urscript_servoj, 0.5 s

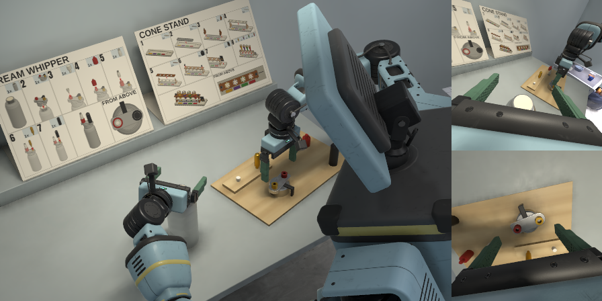R joints 112 67 -98 121 -95 81 -105, 415 -318 87, 1 1 -100, 35 94 1, 110. L joints 83 20 -55 80 112 -49 125, 584 -53 213, 7 -97 -24, -100 -8 0, 110. Torso joints 434. Base. Camera 24 937 1227, 31 -71 -64, -92 -39 -2
servoj([1.9599, 1.1768, -1.7167, 2.1133, -1.6666, 1.4205, -1.8390]) # right
rq_move(0) # right
servoj([1.4444, 0.3552, -0.9515, 1.3890, 1.9556, -0.8577, 2.1731]) # left
rq_move(0) # left
set_torso([0.434])
set_base([0.000, 0.000, 0.0000])

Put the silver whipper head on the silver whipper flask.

servoj([1.9310, 1.1680, -1.7279, 2.1208, -1.6975, 1.3942, -1.8514]) # right
servoj([1.3648, 0.3601, -0.9318, 1.3671, 1.9700, -0.8646, 2.0793]) # left
